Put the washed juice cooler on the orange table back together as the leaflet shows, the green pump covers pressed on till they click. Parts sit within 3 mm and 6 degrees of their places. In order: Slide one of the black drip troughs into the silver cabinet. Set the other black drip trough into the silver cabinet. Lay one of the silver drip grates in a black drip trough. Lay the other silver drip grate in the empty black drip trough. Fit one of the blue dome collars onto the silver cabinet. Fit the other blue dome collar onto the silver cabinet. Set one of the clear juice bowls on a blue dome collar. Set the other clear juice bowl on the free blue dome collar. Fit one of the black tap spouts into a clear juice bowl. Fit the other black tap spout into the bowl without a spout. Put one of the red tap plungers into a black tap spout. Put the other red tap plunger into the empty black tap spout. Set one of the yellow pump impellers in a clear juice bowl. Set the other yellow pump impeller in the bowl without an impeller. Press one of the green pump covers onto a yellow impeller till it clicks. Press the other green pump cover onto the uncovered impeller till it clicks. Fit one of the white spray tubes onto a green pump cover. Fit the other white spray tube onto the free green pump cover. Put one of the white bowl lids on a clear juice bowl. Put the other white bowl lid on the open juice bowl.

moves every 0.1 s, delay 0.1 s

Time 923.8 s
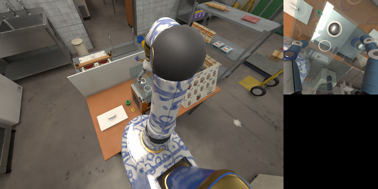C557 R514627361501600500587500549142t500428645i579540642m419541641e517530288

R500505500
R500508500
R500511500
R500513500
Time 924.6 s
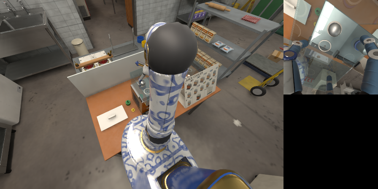C557 R514636361501600499587500549142t500428645i579540642m419541641e515531292

R500504500
R500504500
R500504500
R500502500
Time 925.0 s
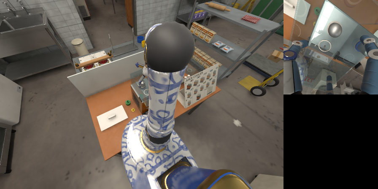C557 R514639361501600499587500549142t500428645i579540642m419541641e514532294

hold
hold
Rt500500501i484496505m517496505
Rt500505501i479493505m522494505
Rt500506501i479493505m522493505
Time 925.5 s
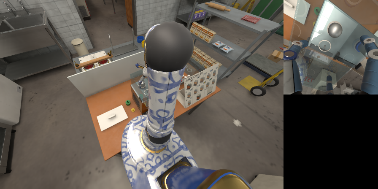C557 R514640361501600499587500549142t500428646i578540642m420540642e514532294

Ri491496502m509497502
R500501499i496498500m506497500
Rt500501500m504498500
Rt500497501i491495501m509495501
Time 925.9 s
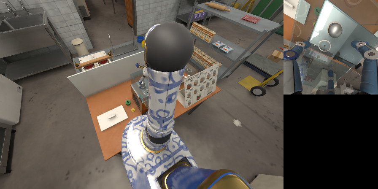C557 R514640361501600499587500549118t500434647i558533647m441534646e514532294

R500500500t500513502i474485500m526485500
Rt500500499i501501500m499500500
Rt500500499
hold
